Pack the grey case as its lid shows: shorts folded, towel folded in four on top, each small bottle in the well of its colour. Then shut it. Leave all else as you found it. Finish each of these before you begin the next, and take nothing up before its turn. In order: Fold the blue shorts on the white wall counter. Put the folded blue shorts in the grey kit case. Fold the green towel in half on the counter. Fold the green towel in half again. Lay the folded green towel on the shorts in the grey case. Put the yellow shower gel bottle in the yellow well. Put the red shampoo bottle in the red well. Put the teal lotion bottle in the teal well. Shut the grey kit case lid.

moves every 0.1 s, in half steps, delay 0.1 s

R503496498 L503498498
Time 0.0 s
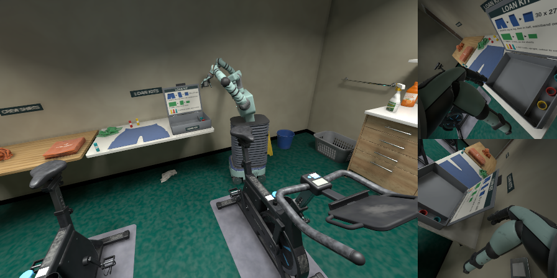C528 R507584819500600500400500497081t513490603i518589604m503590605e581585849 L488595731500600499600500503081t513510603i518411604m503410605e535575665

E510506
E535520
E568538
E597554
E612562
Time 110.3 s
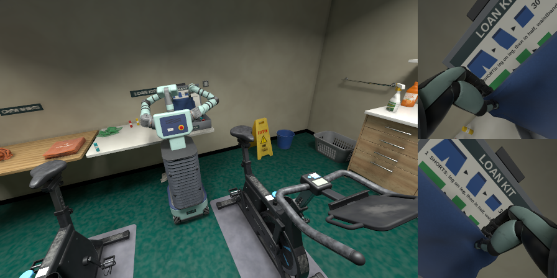C528 R435629768491595529472470591002t513523605i518539604m503538605e508629711 L385629752491595528528530409004t512475604i519459605m501458605e329617692

R499518520496500498500 L499520520496502498500
R499520518 L499520518
R497520518496502500500 L497520518498500498500
R497520520 L497522520496500498500
R495520522498500498500 L495522520496500498500
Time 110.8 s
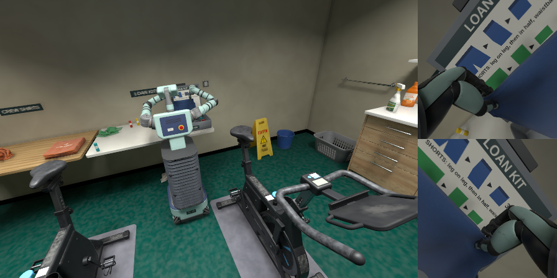C528 R435636774492597524472474593002t513523605i518539604m503538605e506633714 L385636759492597525528526408004t512475604i518459605m501458605e331623694

R497522522496500498500 L495522520
R495522520 L495522520498500500500
R495522516498500498500 L495522516498500500500
R495524510498500498500 L495524510498500498500
R498526504498500500500 L496526502498500498500
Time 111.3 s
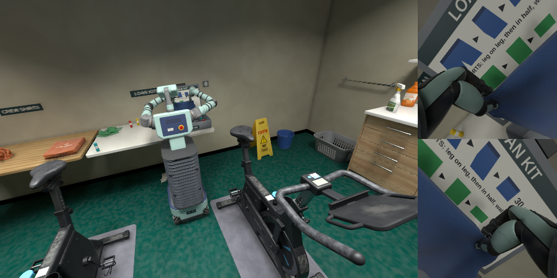C528 R434643781494598521472478593002t513523605i518539604m503538605e503637716 L384643765493597521528522407004t512475604i518459605m501458605e333627695

R498526498 L498528496
R498526492 L498528492
R499526488 L497528488
R495522482 L495522484
R493518478 L493518478
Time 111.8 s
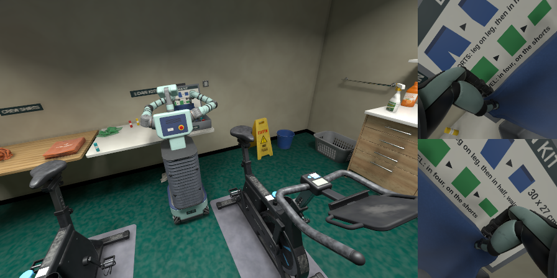C528 R434652781494598520472479594002t513523605i518539604m503538605e504641715 L384652765494598520528521407004t512475604i518459605m501458604e331633695

R494514472 L494514470
R494512466 L492512465
R494512466 L492512465498500500500
R496514468498500500500 L496514466
R496514468 L498514468498500500500
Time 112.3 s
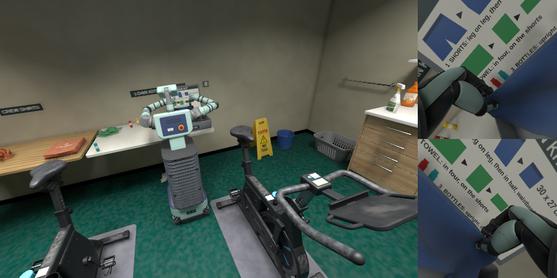C528 R433657773494598521472478593002t513523605i518539604m503538605e507642713 L382657758494598520528521407004t512475604i518459605m501458604e326636694

R498516470496500498500 L498514470
R500516470 L500516470496500500500
R500514470 L500516470
R500514470498500500500 L500514470498500498500
R502514470496500500500 L500514470496500498500
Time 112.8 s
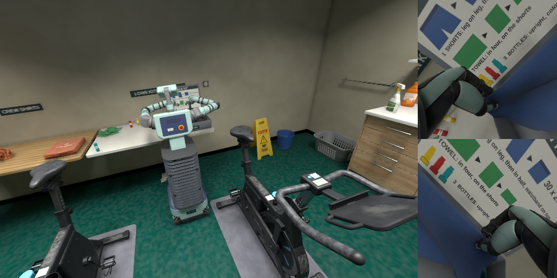C528 R432663765495598519472480594002t513523605i518539604m503538605e510642710 L382663750494598519528520406004t512475604i518459605m501458604e322637693

R501512476 L500512474
R499508482498500498500 L499506482
L499502490
hold
hold
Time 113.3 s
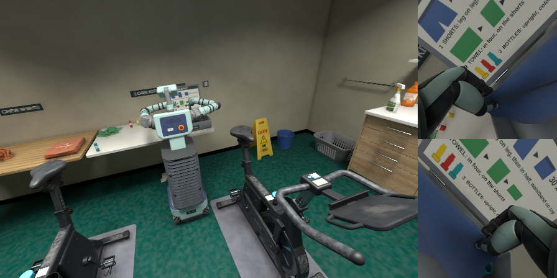C528 R433666760495598517472482594002t513523605i518539604m504538605e512641709 L383666745495598517529518406004t512475604i518459605m501458604e320638692

hold
hold
hold
R498496496 L498494496
hold
L498496496
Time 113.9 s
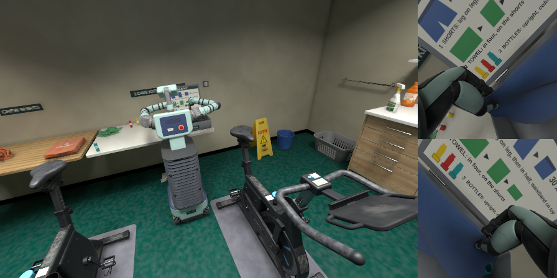C528 R433666760495598517472482594002t513523605i518539604m504538605e512641709 L383666745495598517529518406004t512475604i518459605m501458604e320638692

hold
L498496496
hold
R498496496 L498496496
R500500492498500500500 L500500492
R501506486 L501506486498500500500
R503512480498500500500 L503512478496500500500
R506516474496500498500 L506516474496500498500
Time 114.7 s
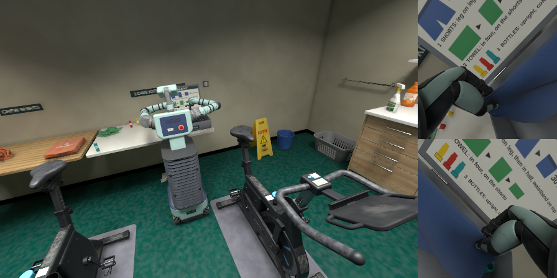C528 R433668758495599516472483594002t513523605i518538604m504538605e512641708 L383668743495599516529517406004t512475604i518459605m501458604e320638692

R508518472494500498500 L508518472494500498500e500516500
R506518472494500498500 L506518470494500498500
R506518472494500498500 L506518472496500498500
R506518472 L506518472494500500500
R508518474496500500500 L506518472494500500500
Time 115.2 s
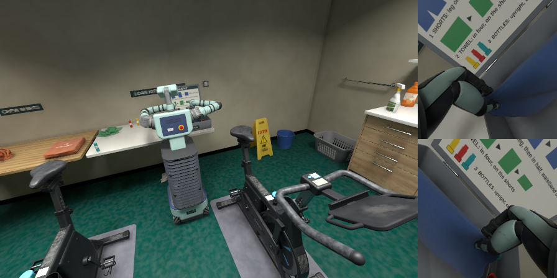C528 R435674751497599511471488595002t513523605i518538604m504538605e515641705 L385674736497599512529512405004t512475604i518459605m501458604e320640692

R508518474494500498500 L508518472496500498500
R506518472494500498500e506510494 L508518472496500498500
R506518474494500498500 L506518474494502498500
R506518474494500498500 L506518474494500498500
R506520474 L506520474494500500500
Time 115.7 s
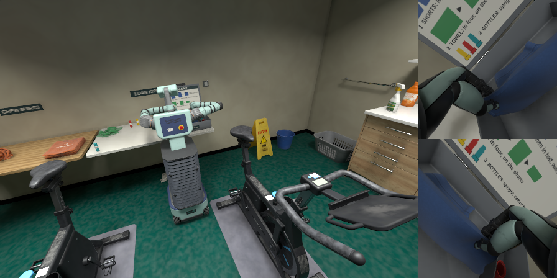C528 R437680745498600506471493596002t513523605i518538604m504538605e518641702 L387680729498600507529507405004t512475605i518460605m501458604e320642692

R505520476494500498500 L506520474494500500500
R507520476492500498500 L505520476494500498500
R505522476494500498500 L505522478494500498500
R505522476494500498500 L505522476494500498500e502524498
R505522478494500498500 L505522476492500498500
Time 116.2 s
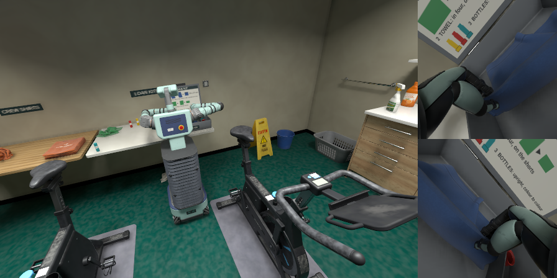C528 R439687738500600501471499596002t513523605i518538604m504537605e519642700 L389687723499600502529502404003t512475605i518460605m502458604e321644693

R505522478492500498500 L505522478492500498500
R503522478492500498500 L505524478494500498500
R505524478494500498500 L503524476494500498500
R505524478494500498500e502522496 L503522476494500498500
R503522478494498498500i496479487e502558492 L505522478494500498500
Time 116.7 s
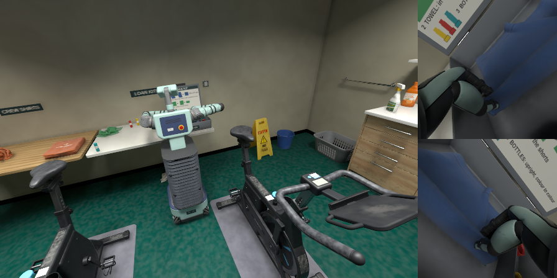C528 R441695733502600495471505596002t513523605i518538604m504537605e521644699 L391695717501600495529495404003t512475605i518460605m502458604e322648692

R501516480e501586486 L505518482494500498500
R505512486496500500500e495582484 L503510486
Re497552490 L500504492498500500500
hold
R498496498 L498496496
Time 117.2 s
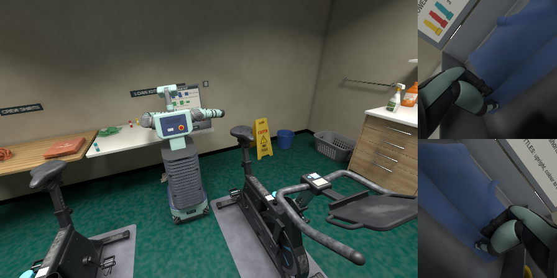C528 R442699729502600491471509595002t513523605i518538604m504537605e521660695 L392699714502600492529491405003t512475605i518460605m502458604e323651692

hold
hold
R500498494500500498500 L500498496498502500500
R500500492498498498500 L500500492498504498500
R501504488496496498500e498512496 L503504488498506498500
R501504486494494498500 L503506486496506500500
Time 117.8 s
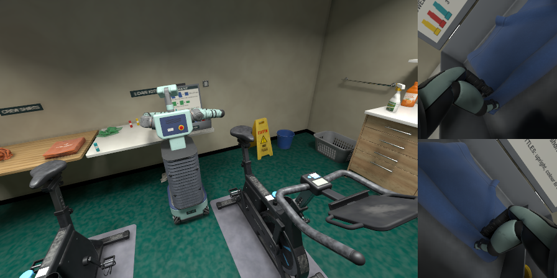C528 R442699729503600491470510595002t513523605i518538604m504537605e521660695 L392699713503600491528490404003t512475605i518460605m502458604e322652692

R501504488494494498500 L503504486496506500500
R501502490496496498500 L503502490
L500498494498502498500
hold
hold
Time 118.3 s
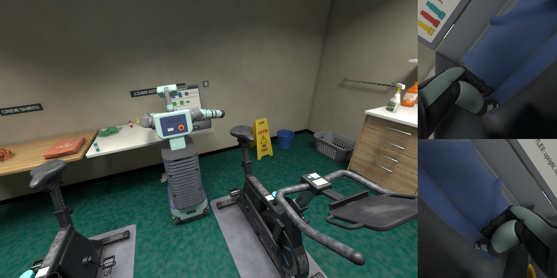C528 R443701726505599487466514593002t513523605i518538604m504537605e521661694 L393701711503599488524488404003t512475605i518460605m502458604e322654692

hold
R500498496498498500500t504537483m501490493 L500498496t505465483i496523486
R500498494t502528489i498490494m500499497 L500498494498502500500t503474490i498512494m502502498
R500496492496498498500t500506498i500514502m500513501 L503498490496504500500t501496498i500488501m502486501
R501496490494496498500t499489500i501529502m500526501 L503496488496506500500t500513500i500476501m501477501
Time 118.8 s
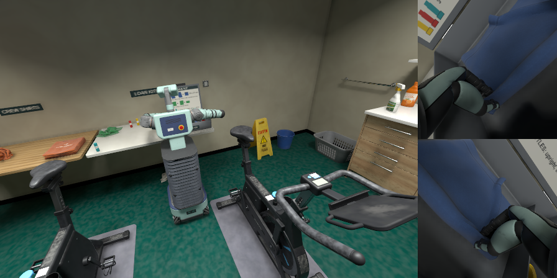C528 R443701726505599486466515593003t513523605i518539604m503540604e521661694 L393701711503599487523487403005t512474605i517458605m502456604e322654692

R501496490494494498500t499484500i499527500m501524501 L503496490496506500500t500518500i500478500m501480501
R501498488494496498500t499483500i499519499m501517499 L503496490496506500500t500518500i500480498m501485500
R503498490494496498500t500493500i499507499m500509500 L503498490496506498500t500507500i500492499m500493500
R503496490494496498500t500499500i500501500 L503498490496506498500t500501500m500497500
R501496490494496498500 L503496490494506500500i500501500
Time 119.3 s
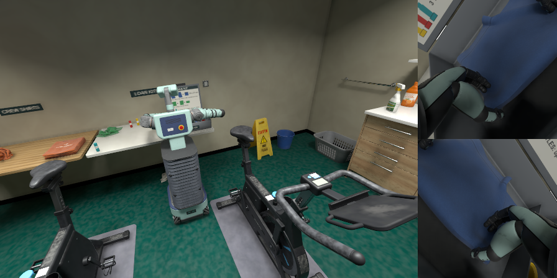C528 R444701723508598481462521590047t512509604i518569605m504568605e522659694 L394701708503599483517483403047t512491604i518431605m503432605e322655691

R501498490494496496500 L503496490494506500500
R503498490494496496500 L503498490496506498500
R501496490494494498500 L503498490496506498500
R501496490494494498500m500499500 L503496490496504500500
R501496490494496498500 L503496490496504500500
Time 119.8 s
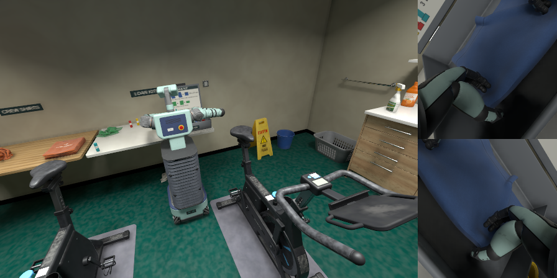C528 R444701721512596476458527587046t512510604i518568605m504569606e522657695 L395701706503598478511478403046t513490604i518432605m503432605e322656691

R500496492494498498500 L502498492496504500500
R500498494496498498500 L502498494498504500500e500514498
R500498496
Lm500501500
L498496496
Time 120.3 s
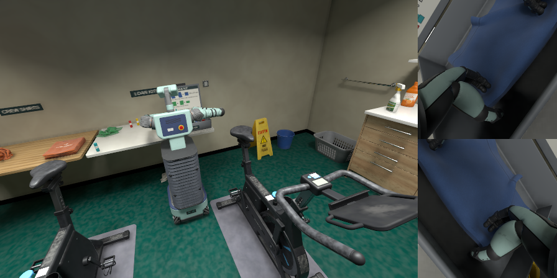C528 R445701720514595472457531585045t512510604i518568605m504568606e521656696 L396701705502597476508476403046t513490604i518432605m503431605e322657691

hold
hold
R500482500 L498482500
R500464504 L496464504m500501500
R498446508e497472512 L492446508
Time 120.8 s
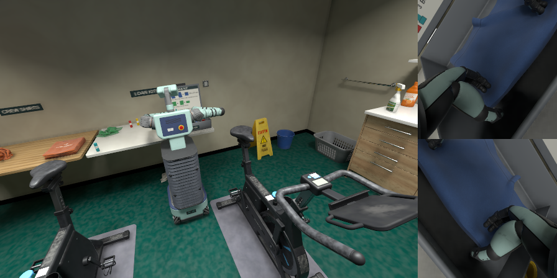C528 R445698720514595473457531585045t512510604i518568605m504568606e521655696 L396698705502597476509476403046t513490604i518432605m503432605e322656691

R497434512e495466514 L489434509
R499432516504500502500e498462508 L487434511502500500500
R503434520508500504500e500466500 L483438511506502500500
R509440525512500507500 L475442511510502501500
R516444529516500507500 L467448510514504501500
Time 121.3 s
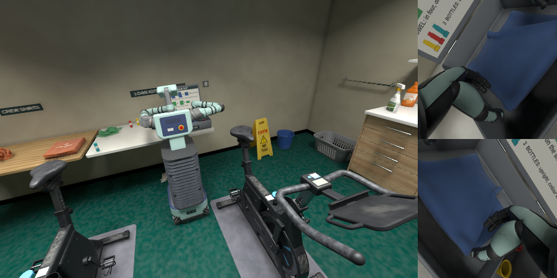C528 R445682725512597477456526586045t512510604i518568605m504568606e521645697 L392682709502598479508479402045t513490604i518432605m503432605e319643692

R524446533517500509500 L459452508516504501500e461488484
R528446538519500509500e522496467 L451454507516502501500
R532448540519500509500e516516475 L447456509516504501500
R532450538518500507500e513528483 L449456509516504501500
R524460529516500505500e504524492 L462464506512502503500
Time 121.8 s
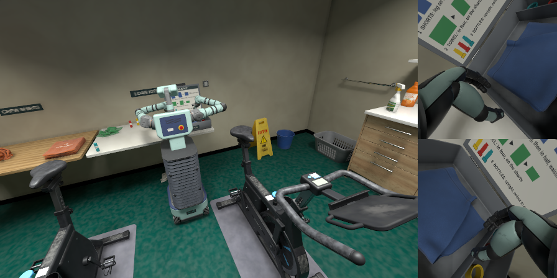C528 R452667737503600493455507589045t512510604i518568605m504568606e526642689 L380669712501600494504494400045t513490604i518432605m503432605e308638686

R517470521512500505500 L474474504510500503500
R510484509 L486486501506500500500
L496494498
hold
hold
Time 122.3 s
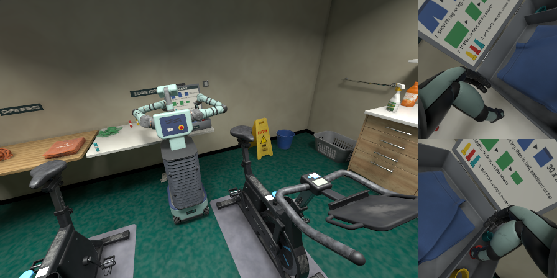C528 R455663741500600500455500589045t512510604i518568605m504568606e527646688 L375665714500600500503500400045t513490604i518432605m503432605e302637683

hold
hold
B500503500
B499512500
B498525500
B497537500
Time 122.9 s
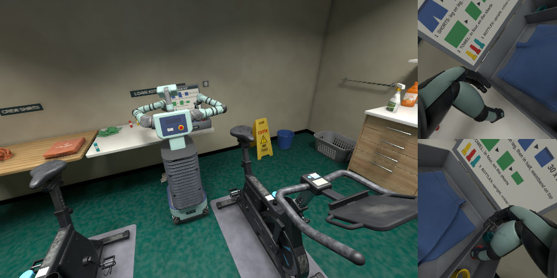C528 R454663741500600500455500589045t512510604i518568605m504568606e525645687 L374665714500600500503500400045t513490604i518432605m503432605e300637682

B497547501
B496554501
B496559500
B496561500
B496560501
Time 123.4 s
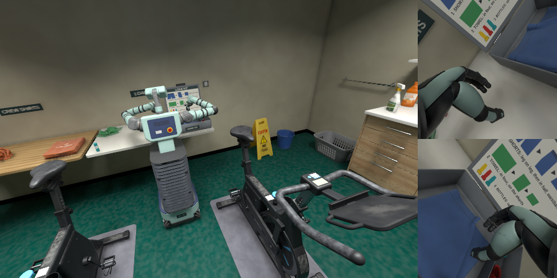C528 R428663731500600500454500589045t512510604i518568605m504568606e500645678 L347665703500600500504500400045t513490604i518432605m503432605e275637672

B496555501
B496548500
B497539500
B498528501
B499515501
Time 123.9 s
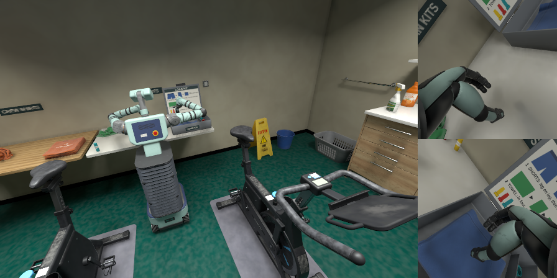C528 R400662720501600500454500589045t512510604i518568605m504568606e473645667 L320665693501600500504500400045t513490604i518432605m503432605e249637662

B500506504
B502506514
B504512529
B505518544
B506523556
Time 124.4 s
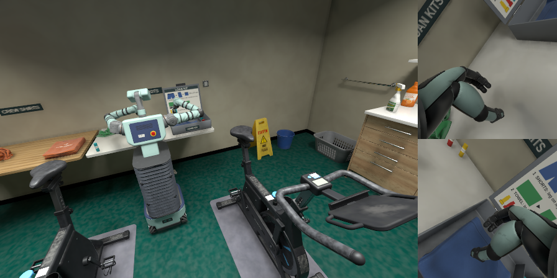C528 R390663721499600500450500587045t512510604i518568605m504568606e463646672 L311665690499600500509500400045t513490604i518432605m503432605e239637655

B507527564
B507528567
B507528566
B506526563
B506522554
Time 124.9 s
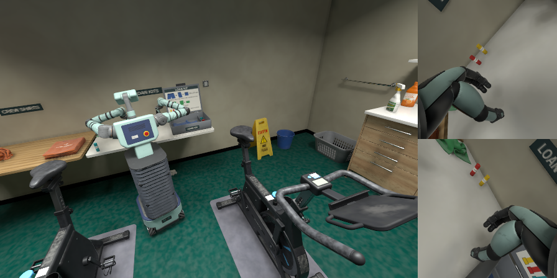C528 R341663724500600500431500572045t512510604i518568605m504568606e426645694 L272665675500600500532500405045t513490604i518432605m503432605e212636624

B505518542
B503512528
B501505513
hold
hold
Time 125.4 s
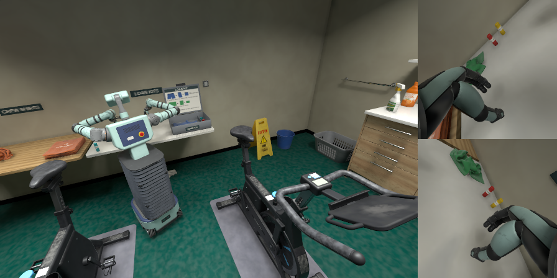C528 R314662720501600500421500562045t512510604i518568605m504568606e402645703 L252665662501600501545500411045t513490604i518432605m503432605e200636604

hold
hold
hold
hold
hold
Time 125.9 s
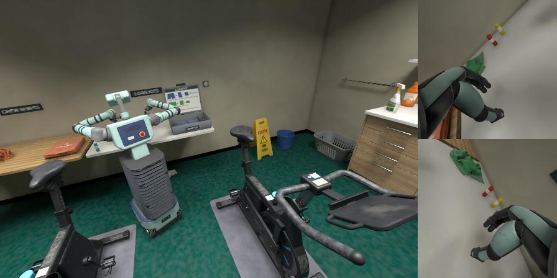C528 R315663721500600500421500562045t512510604i518568605m504568606e402645703 L253665663500600500545500411045t513490604i518432605m503432605e200637604

hold
hold
E501500
E516496
E540488
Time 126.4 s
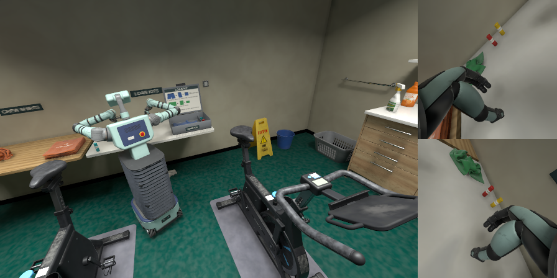C528 R315663721500600500422500562045t512510604i518568605m504568606e402645703 L253665663500600500545500411045t513490604i518432605m503432605e200637604

E561482
E564481
E546487
hold
hold
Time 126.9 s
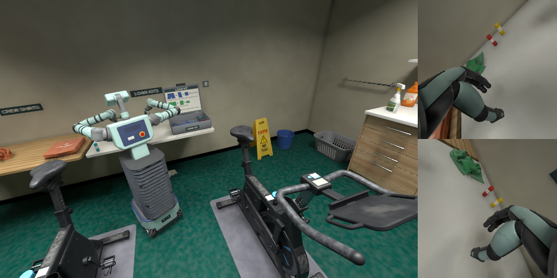C528 R315663721500600500422500562045t512510604i518568605m504568606e402645703 L253665663500600500545500411045t513490604i518432605m503432605e200637604

hold
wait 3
B500500501
B500500510
B500501526
B500501541
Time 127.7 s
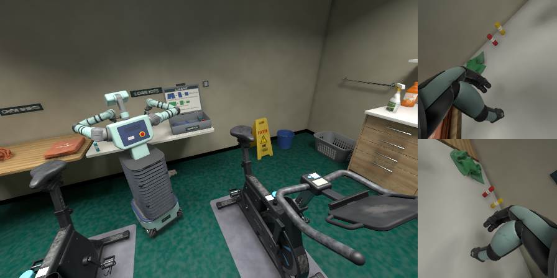C528 R313663721500600500421500561045t512510604i518568605m504568606e401645704 L252665662500600500546500411045t513490604i518432605m503432605e200637603

B500501550
B500502550
B501502540
B501501524
hold
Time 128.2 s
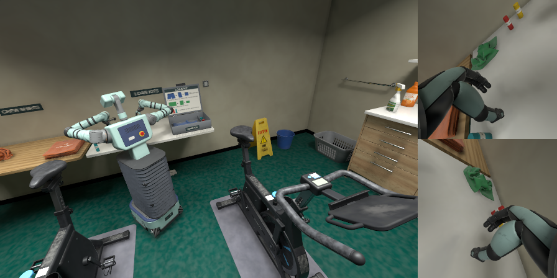C528 R290663716500600500412500547045t512510604i518568605m504568606e379645714 L240665647500600500560500420045t513490604i518432605m503432605e198637581

hold
hold
hold
hold
R483502499501502502500t500501500 L492498496500502500500t500499500
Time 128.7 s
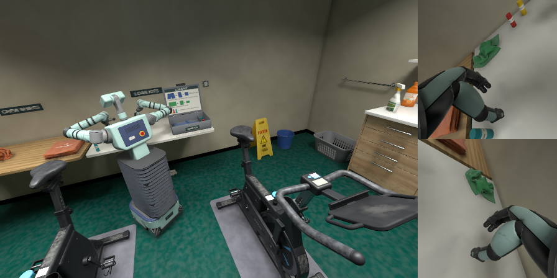C528 R288663716500600500411500546045t512510604i518568605m504568606e377645715 L239665647500600500561500421045t513490604i518432605m503432605e198636579

R462508504t501505500i500497500m500498500 L486498497501504502500t500495500i500503500m500502500
R438512505502504503500t500502500i500499500m500499500e443498523 L479500497503506501500t500498500i500502500m500501500
R421516507503506505500t500504500i500497500m500498500e421526529 L475500495503508501500t500496500i500503500m500502500
R413516507503506505500t500499500i500501500m500500499e407542526 L473500496504510502500t500501500i500500501m500500499
R412516506503506505500i500501500e401548518 L473500496504510502500i500499500m500499500
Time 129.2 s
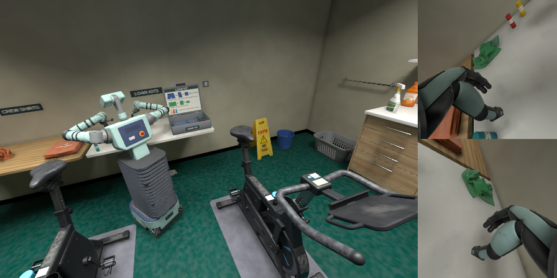C528 R275666718499600501413498548041t513513605i518566605m504566606e366646719 L234665646499600501558501418041t513487604i518434605m503434605e197642575

R411516504504506507500i500501500m500501500 L475500495503510501500m500499500
R411516504504506507500 L477500494504510502500
R412518506504506507500 L475502495504510502500
R413518507504506507500 L473500496502510503500
R415520509504506507500 L471500496502508503500
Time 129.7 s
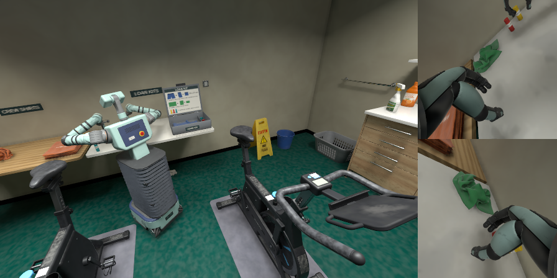C528 R251672721495600504416494553042t513512604i518567605m504567605e341656722 L227666646498600505549505413042t512488604i518433605m503433605e196650569

R415522509504506507500 L469500497503508501500
R417524509504506507500 L467502498503510501500e505538482
R421524512504506507500 L464502497504510502500e506538484
R425528514504506507500 L461502499504510502500e506534484
R429530516503506505500 L458502502504510502500
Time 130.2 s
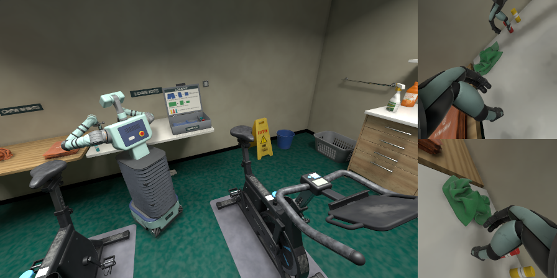C528 R227679725492599507419489558042t513512604i518567605m504567605e320663717 L217667646498600507541507409042t512488604i518433605m503433605e197658563

R433538518501506502500 L448502508507516503500
R435546522498506497500 L433504516509524503500
R436552523495506496500 L420506524509526503500
R439554524495506496500 L416506529509524503500e513530520
R453544519498504497500 L432506524507520503500e511522524
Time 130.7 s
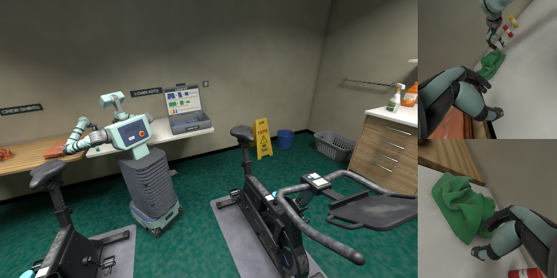C528 R208692731494600505422492563042t513512604i518567605m504567605e302664708 L200669650498599513523513404042t512488604i518433605m503433605e199667560

R468530514501502497500 L453502517505514504500
R486514507500502500500 L479498509
L498496501501502502500
L504496499
hold
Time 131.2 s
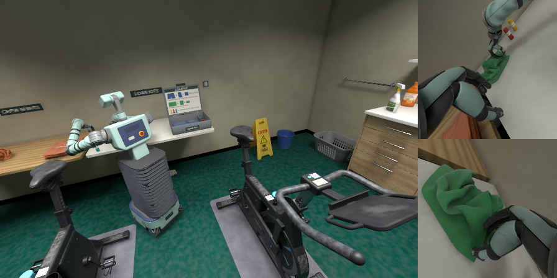C528 R200699734497600503424495564042t513512604i518567605m504567605e292662702 L189670655499599517512517402042t512488604i518433605m503433605e201670563

hold
hold
hold
L503496501
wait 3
R502502496
R502508496
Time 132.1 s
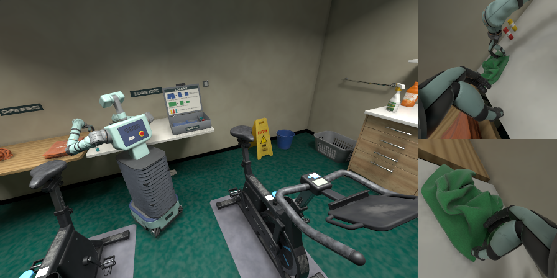C528 R200699734496600503424495565042t513512604i518567605m504567605e293662702 L189670655498599517512517402042t512488604i518433605m503433605e201670564

R501514497499500498500
R501520497498500497500
R499520496498500497500
R499520496498500497500
R501516497
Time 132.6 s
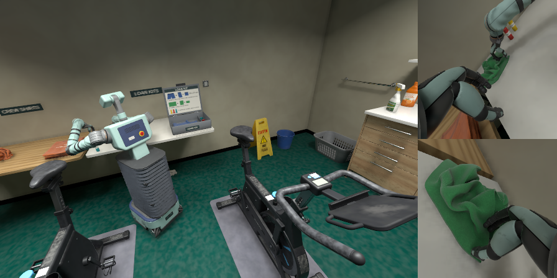C528 R199705734498600502424498564042t513512604i518567605m504567605e291663699 L189670655498599517512517402042t512488604i518433605m503433605e201670564

R501510497
R503504498
R503504498499500498500
hold
hold
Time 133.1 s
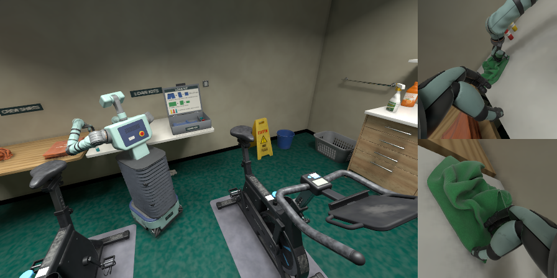C528 R199707734499600501424499564042t512512604i518567605m504567605e289662698 L189670655498599517512517402042t512488604i518433605m503433605e201670564

Rt500503500i500497500m500497500
Rt500505500i500495500m500495500
R504504499m500495500
Rt500505500i500495500m500495500
Rt500505500i500495500m500495500
Ri500495500m500495500
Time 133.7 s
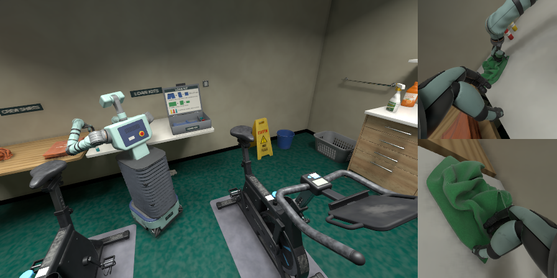C528 R198707734499600501424499564034t512515605i517564605m504561605e288662698 L189670655498599517512517402042t512488604i518433605m503433605e201670564

Rt500504500i500495500m500495500
Rt500505500i500495500m500495500
Ri500495500m500495500
R504504499t501505500i500495500m500495500
Rt501505500i500495500m500495500
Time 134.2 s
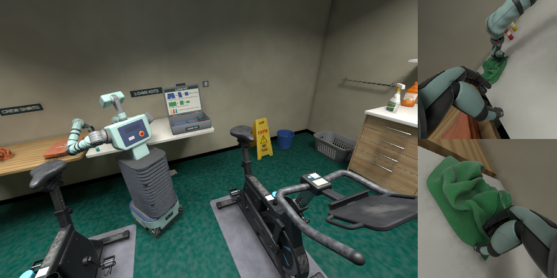C528 R198707734499600501424499564023t512521605i517558605m504554605e288662698 L189670655498599517512517402042t512488604i518433605m503433605e201670564

Rt500505500i500494500m500495500
Rt500506500i500494500m500495500
Rt500507500i500494500m500494500
Rt500507499i500493499m500494499
Rt500508499i500493499m500493499
